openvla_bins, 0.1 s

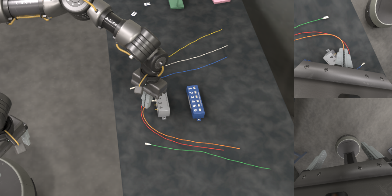R -375 163 1207, -2 63 77, -51 66 -55, 110. L -3 19 1478, -10 70 70, -78 -50 38, 3. Camera 1229, 2 -63 -78

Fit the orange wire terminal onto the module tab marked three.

128 128 128 128 128 128 255 127 128 132 127 145 149 1
